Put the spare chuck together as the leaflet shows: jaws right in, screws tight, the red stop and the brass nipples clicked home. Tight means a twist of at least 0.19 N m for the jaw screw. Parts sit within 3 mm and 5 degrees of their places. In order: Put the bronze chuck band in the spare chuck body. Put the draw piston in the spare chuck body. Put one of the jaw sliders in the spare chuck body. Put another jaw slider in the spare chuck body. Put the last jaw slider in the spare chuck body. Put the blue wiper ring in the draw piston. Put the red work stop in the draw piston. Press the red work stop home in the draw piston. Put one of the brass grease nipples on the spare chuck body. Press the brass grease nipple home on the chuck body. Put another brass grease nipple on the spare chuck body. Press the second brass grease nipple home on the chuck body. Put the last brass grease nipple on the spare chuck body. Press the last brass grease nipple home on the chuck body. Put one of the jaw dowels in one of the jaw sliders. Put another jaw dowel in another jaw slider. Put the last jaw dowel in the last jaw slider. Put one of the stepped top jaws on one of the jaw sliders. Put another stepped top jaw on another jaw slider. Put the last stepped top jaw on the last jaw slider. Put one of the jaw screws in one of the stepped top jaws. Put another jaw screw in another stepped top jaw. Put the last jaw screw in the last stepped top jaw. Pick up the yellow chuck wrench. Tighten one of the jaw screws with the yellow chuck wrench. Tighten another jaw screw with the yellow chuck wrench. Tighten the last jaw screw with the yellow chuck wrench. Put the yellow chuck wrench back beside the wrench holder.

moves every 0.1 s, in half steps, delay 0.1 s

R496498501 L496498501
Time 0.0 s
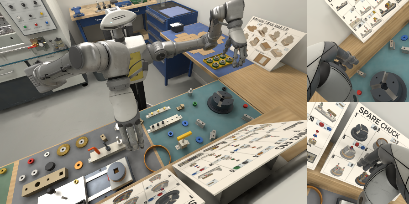C549 R478602309500600500522500402104t509490633i525612635m507613635r489613631e392579356 L595611416500600500478500598104t509510633i525388635m506387635r489387631e593625498

R496494501 L497494503
R497486503e504490500 L497484503e500486500
R497472503e504476499 L499472503e500472500
R497458503e504462499 L496460501e500460500
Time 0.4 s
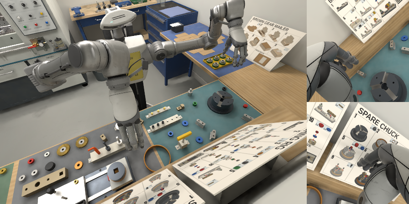C549 R478600309500600500522500402104t509490633i525612635m507613635r489613631e392578356 L595609416500600500478500598104t509510633i525388635m506387635r489387631e593624498

R496450501e506454500 L496450501e499452498
R496442501e508450503 L496440501e500444496
R496444501e507454502 L498444501e501446497
R497452503e506458500 L497452503e500454500
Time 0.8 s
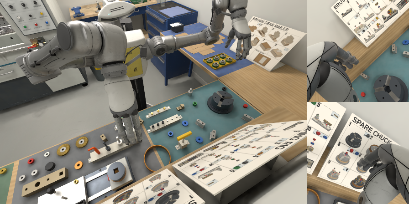C549 R478589308500600500522500402104t509490633i525612635m507613635r489613631e392568356 L595598416500600500478500598104t509510633i525388635m506387635r489387631e593615498

R499456503e506458498 L497454503e500456500
R499456503e504456499 L496454501e500454500
R496452501e504454500 L496450501e500450500
R496456501e504458499 L496454501e500456500
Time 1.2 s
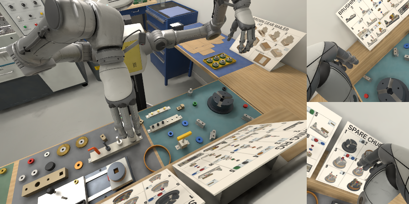C549 R478580309500600500522500402104t509490633i525612635m507613635r489613631e392559356 L595589416500600500478500598104t509510633i525388635m506387635r489387631e593605498

R496452501e504458499 L497452503e500454500
R497450503e506454500 L496450501e500452500
R497450503e504454500 L496450501e500452500
R497454503e504456500 L497454503e500454500
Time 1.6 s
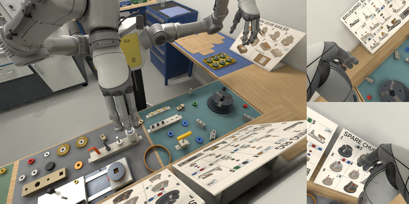C549 R478571309500600500522500402104t509490633i525612635m507613635r489613631e392549356 L595579416500600500478500598104t509510633i525388635m506387635r489387631e593596498

R496454501e504458500 L497454503e500454500
R496460501e504462499 L496458501e500458500
R496468501e502466495 L496468501e499466503
R497482503 L496482501
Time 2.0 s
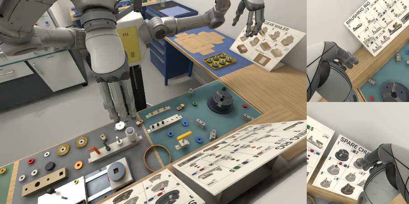C549 R478563308500600500522500402104t509490633i525612635m507613635r489613631e392540356 L595571416500600500478500598104t509510633i525388635m506387635r489387631e593587498

R497494503
L499498503
hold
hold
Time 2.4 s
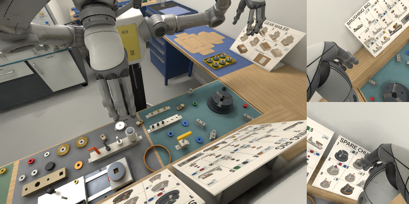C549 R478561309500600500522500402104t509490633i525612635m507613635r489613631e392538356 L595570416500600500478500598104t509510633i525388635m506387635r489387631e593584498

hold
B501501506
B503503520
B505507538
B506510554
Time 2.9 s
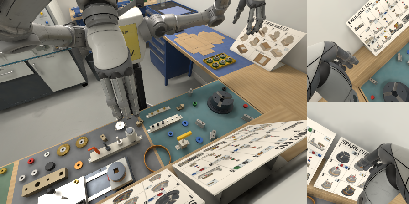C549 R481561309500600500524500403104t509490633i525612635m507613635r489613631e395538355 L596569419500600500476500597104t509510633i525388635m506387635r489387631e593584502

B507511562
B508511563
B507510555
B505507542
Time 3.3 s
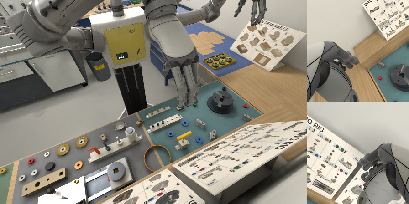C549 R515561317499600500540500408104t509490633i525612635m507613635r489613631e421538348 L610570444499600500460500592104t509510633i525388635m506387635r489387631e592585525

B503504523
hold
hold
hold
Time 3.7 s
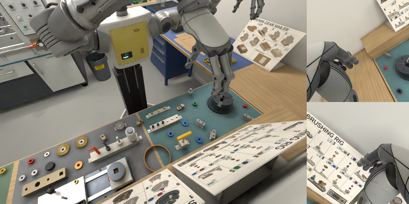C549 R529561323499600500547500412104t509490633i525612635m507613635r489613631e433538346 L614570457500600500453500588104t509510633i525388635m506387635r489387631e590584536

hold
hold
hold
hold
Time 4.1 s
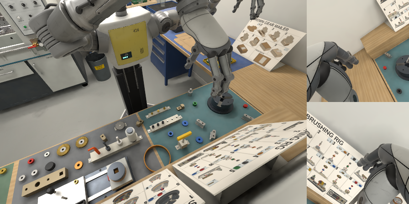C549 R529561322500600500547500412104t509490633i525612635m507613635r489613631e433538346 L614570457500600500453500588104t509510633i525388635m506387635r489387631e590584536

hold
hold
Li498500500m499510500r500504501
Li495500500m499537491r499525499
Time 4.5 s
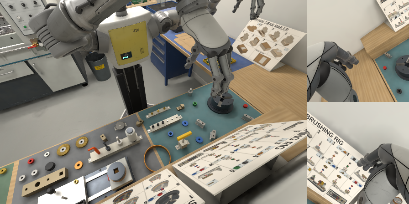C549 R528561322500600500547500412104t509490633i525612635m507613635r489613631e433538346 L614570456500600500453500588104t509510633i525388635m506387635r489387631e590584536

Li493500500m499558467r499561478
Li494500500m501548451r501561450
L496498501i498500500r502535446
Li498500500m501506484r502508466
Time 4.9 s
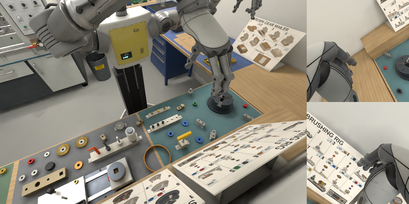C549 R529561322500600500547500412104t509490633i525612635m507613635r489613631e433538346 L614570456500600500453500588076t509510633i518388635m505447602r488449606e590584536

R496498501 Li499500500m500502493r500499489
Lm500501495r500500496
Lm500500496
Ri498500500m499490500r500496501
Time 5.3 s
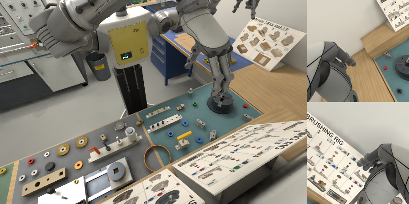C549 R529561322500600500547500412104t509490633i525612635m507613635r489613631e433538346 L614570456500600500453500588073t509510633i516388634m506453582r489456573e590585536

Ri495500500m498463491r499475498
Ri493500500m499442467r499439478
Ri494500499m501452451r500439450
Rm501476462r502466446
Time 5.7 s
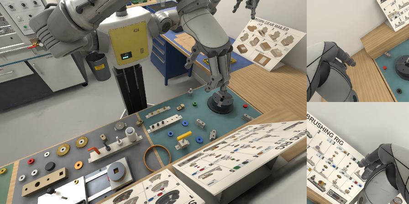C549 R529561322500600500547500412092t509490633i521612635m505584630r488593631e433538346 L614570456500600500453500588073t509510633i516388634m506453581r489457571e590585536

Rm501494484r501492466
hold
Rm500500495r501500497
R494498500t501504501i500501500 L496500501t501496501i500502501
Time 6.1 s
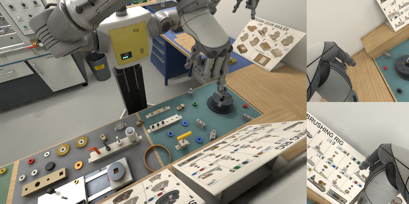C549 R529561322500600500547500412071t509490633i517608636m506547586r489543573e433538346 L614570456500600500453500588073t509510633i516388634m506453581r489457571e590585536

R489498500t501507501i500498500r500500499 L500512500t501493501i500505501
R484500498 L507530497
R480502497501498497500t501504500i500497500 L518556495t501496500i500505500
R477506496t501503500i500496500 L525578493t501497500i500505500
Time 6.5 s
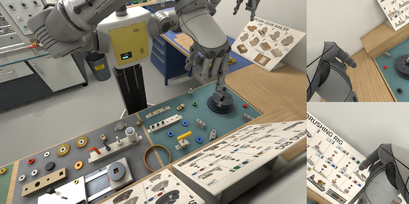C549 R527561322500600500547500412064t510496634i517605636m506547581r489543571e432538345 L615573456500600500453500588064t510504634i516393635m506453581r489457571e590587536

R470514494501498497500t501503500 L532592488t501497500i500505500
R462522491501498497500t501503500i500497500 L535598480498498501500t501497500i500505500
R459528488503498497500t501503500i500497500 L536598471t501497500i500505500
R457530489503498497500t501503500 L536594459498498501500t501496500i500505500
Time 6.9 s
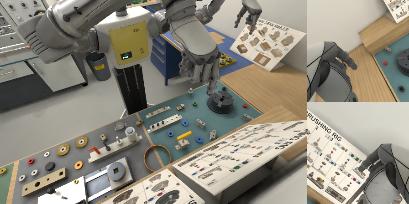C549 R523563321501600501548500412058t510500634i517601636m506547581r489543571e425541342 L621588454499600500453499588058t510500634i517399635m506453580r489457571e588597538

R458532490503498497500t501504500i500497500 L532586445498498501500t501496500i500505500
R460534490503496497500 L527578432496498501500t501496500i500505500
R462534489502496495500t501504500i500497500 L520568417496498501500t501496500i500505500
R462534489502498495500t501504500 L512558408496496501500t501496500i500505500
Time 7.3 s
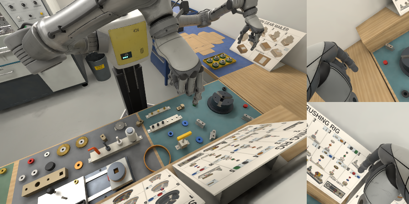C549 R514571318504600502550500413051t511505634i517597636m506547581r489543571e415546338 L629610442497600500452499588049t511495634i517406635m506453580r489457571e588601536

R462534491503498497500t501504500i500497500 L501546401496496501500t501496500i500505500
R462536491503498497500t501504500 L491536397494496502500t501496500i500505500
R462538491503496497500t501504500i500497500 L483530395494496502500i500505500
R462538491503496497500i499497500 L475526394494496502500t501497500i500505500
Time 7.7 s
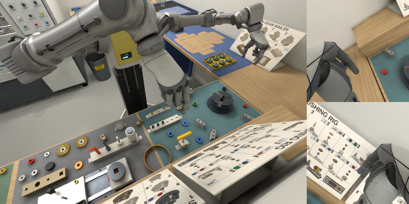C549 R508578316506600504551500414046t512509634i517595636m506547581r489543571e406551336 L630620425494600499451498587042t512490634i517412635m506453580r489457571e594597525

R463538493503498497500t500503500 L466520395494496502500i499505500
R465538492503498497500t501503500i500497499 L460518395494496502500t500497500i499505500
R465538492503498497500 L454514397494498502500t501497500i500505500
R465538492503496497500t500502500i500496500 L449512400494498502500i500505500
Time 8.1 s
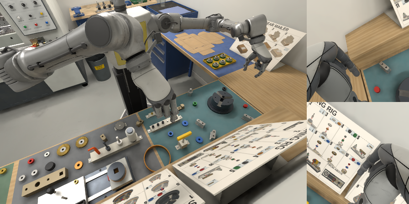C549 R501587314509599505553500415039t513514634i516591636m506547581r489543571e397557335 L625626401492600497448498586034t512487634i516419635m506453580r489457571e600601508

R465538492502498495500i500494500 L443510400494496502500t500497500i500505500
R467540491502498495500t500501500 L438510404494496502500t501496500i500505500
R467542493503498497500t500501500i500495500 L433510408495496504500t501496500i500506500
R467542493503496497500t500502500i500495500 L430510411t501495500i500506500
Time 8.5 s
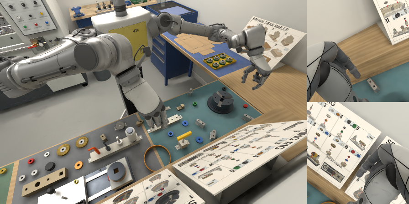C549 R495595312512599507554500416034t513515634i516584635m506547581r489543571e389562335 L614629380490599494447499585028t513483634i516425636m506453580r489457571e601609489

R470540494503496497500 L427508414497498503500t501495500i500506500
R469542492503498497500t501503500i500495500 L424508418496498501500t501496500i500506500
R470542494503498497500t501503500i500496500 L419508422496496501500t501496500i501506500
R472542494502498495500t501504500i500496500 L416508425497496503500t501496500i501506500
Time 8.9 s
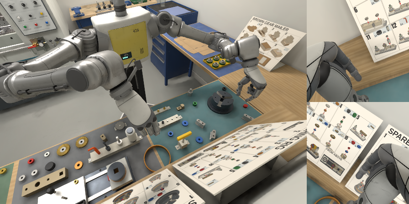C549 R490603311514599509556500417031t513517634i517580635m506547581r489543571e381568336 L601631364487599492445499584019t514477634i517431636m506453580r489457571e598615470

R472542494502498495500t501504500i500496500 L411506429495498504500t501496500i501506500
R472544494503498497500t501504500i500496500 L409508434495498504500t501496500i500506500
R474544495503496497500t501504500i500496500 L407508437497498503500t501496501i500506500
R476544494503496497500t501504500i500496500 L405506442497496503500t501496500i501506499
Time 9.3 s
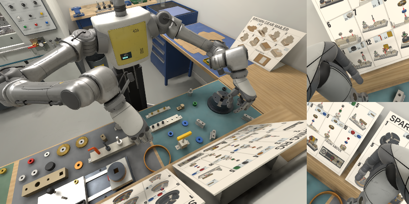C549 R483613309516598512557500418022t514522634i517575635m506547581r489543571e374573337 L581634346485598490443500582010t515472634i518439636m506453580r489457571e592620453

R476546494502498495500t501504500i500495500 L402508445495496504500t501495500i501504499
R477546496502498495500t501504500i500495500 L402508450495496504500t501494500
R480546497t501504500i500495500 L399508453497498503500t501495500
R480544497501498497500t501504500i500495500 L396508458497498503500t501495500
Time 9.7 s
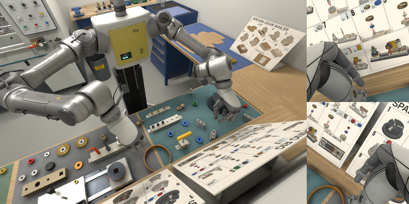C549 R479623307519597514559500419015t515527634i517569636m506547581r489543571e368579339 L562636334482598487441500581001t516466634i518445635m506453580r489457571e583624439

R481546496503498497500t501504500i500495500 L396510463495498504500t501495500e447512441
R481546496503496497500t501504500i500495500 L395510467495496504500t501495500e446510443
R484546498503496497500t500504500i500495500 L392512470497496503500t501495500
R485548499t501504500i501494500 L392512475498496505500t501495500
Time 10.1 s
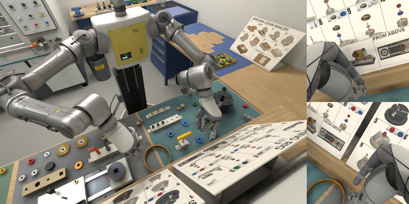C549 R475633306521597516561500421007t516532634i517563636m506547581r489543571e365584340 L540638326480597485439500580000t517460634i518445635m506453580r489457571e572627426

R487548499500498496500t501504500i501494500 L393516479496498506500t501495500
R489548500502498495500t501504500 L393516483495498504500t500496499i500504499m500500499
R489548500503498497500t500504500i500497499 L393522489495496504500t500495498i500506498m500500497r500499497e435518465
R489548500503498497500t501504500 L393528494495496504500i501506498m500500496r500500497e435518471
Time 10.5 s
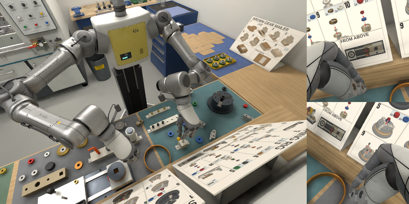C549 R472643305523596518562500422000t516537634i518557636m506547581r489543571e362589342 L518641320478596482438500578000t517457635i518443636m506453580r489457571e558631417

R492548501501498497500t501504500 L397538499496496506500r500500497e442518477
R494546500500498496500t501504500 L406552501m500500497r500499497e459510483
R496546500503498497500t501504500 L429572504497498503500e471518498
R496542500503498497500t501504500i500499500 L456588504497498503500m500500498e475532514
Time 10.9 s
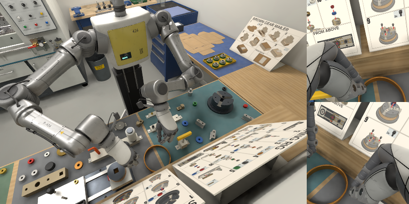C549 R470653305525595520564500423000t517541634i518556635m506547581r489543571e360595343 L496649319475595479435500576000t517457634i518445635m506453576r489456567e547634412

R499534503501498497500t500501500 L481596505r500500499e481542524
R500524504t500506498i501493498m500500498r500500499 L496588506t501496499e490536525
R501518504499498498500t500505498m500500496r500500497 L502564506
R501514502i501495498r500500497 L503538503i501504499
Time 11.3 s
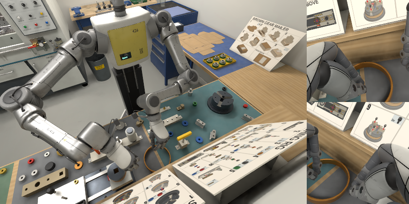C549 R470661304526594522565500424000t517543635i518556636m506547580r489543571e360599344 L490668319475594478435500576000t517457634i518445635m506453574r489455565e543641415

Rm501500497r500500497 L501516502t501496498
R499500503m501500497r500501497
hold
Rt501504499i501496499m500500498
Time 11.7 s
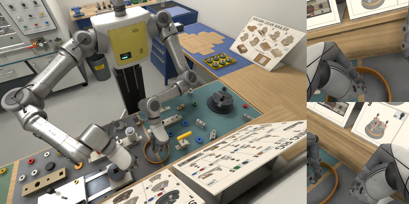C549 R469663304526594522565499424000t517543634i518555635m507547575r489544567e360601344 L490673319474594478435500576000t517458634i519445636m506453574r489455565e543643417

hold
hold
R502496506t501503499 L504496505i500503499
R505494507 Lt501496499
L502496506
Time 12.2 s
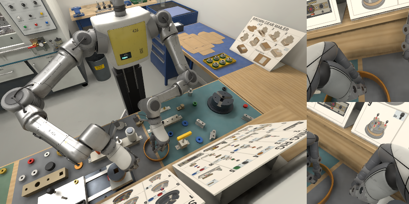C549 R469663304526594522565499424000t517543634i519556636m507547574r489544566e360601345 L490673319474594478435500576000t517458634i519445636m506453574r489455565e543643417

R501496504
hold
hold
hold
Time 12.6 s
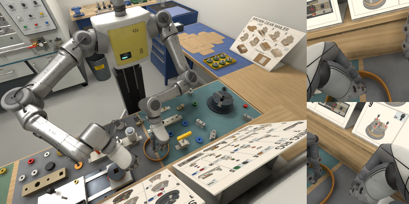C549 R470663305526594522565499424000t517543634i519555636m507547574r489544566e360601344 L490673319474594478435500576000t517458634i518445636m506453574r489455565e543643417

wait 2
R504500505i500497499 L501486504
R507502508500498500500 L502472506
R510504509 L509452512500498500500
R510506509500498500500 L516436520500496500500
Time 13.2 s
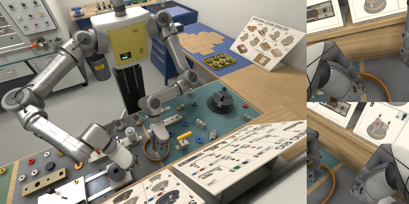C549 R470663305526594522566500425000t517543634i518555636m507547574r489544566e361601344 L490669320474594478435500576000t517458634i518445636m506453574r489455565e543643417

R512510510500496500500 L526432535500496500500t501497499e528482500
R513514512 L536440548500496500500e538488511
R516518513500496500500 L547462561500496500500i501502499e545500528
R516520513500494500500 L551488566502496499500e544514541
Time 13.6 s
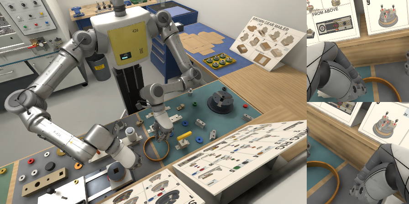C549 R473666307526594523567500426000t517543634i518555636m507547574r489544566e363603344 L496657327475594476432500574000t517458634i518445635m506453574r489455565e549640418

R515522511500494500500 L548520563502494499500e539524552
R512520510500496500500 L540548553i500503499
R509516507498496501500 L528568539500496500500
R504514505t501503499 L516572526500496500500
